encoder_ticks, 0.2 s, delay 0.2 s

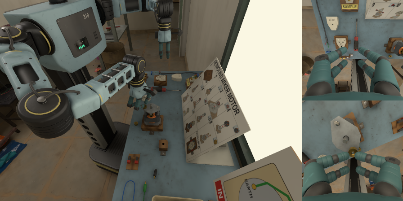R joints 71 35 -91 115 -109 86 3, 376 -75 137, 0 0 -100, -20 -98 0, 9, tips 19 -13 108, 19 12 108, -19 15 109, -19 -15 109. L joints 83 64 -81 122 -91 94 -18, 403 229 250, 0 0 -100, 25 -97 0, 25, tips 19 21 131, 19 -21 131, -19 -21 131, -19 21 131. Torso joints 778. Base. Camera 611 -478 619, -29 65 -70, 94 34 -7
2857,2446,1016,3357,805,3029,2077,9,19,-13,108,19,12,108,-19,15,109,-19,-15,109,2989,2775,1127,3437,1007,3116,1844,25,19,21,131,19,-21,131,-19,-21,131,-19,21,131,778,0,0,2048

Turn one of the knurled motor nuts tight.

2911,2486,963,3365,835,2983,1354,12,19,-15,109,19,15,109,-19,14,108,-19,-15,108,2989,2775,1127,3437,1007,3116,1844,25,19,21,131,19,-20,131,-19,-20,131,-19,20,131,778,0,0,2048
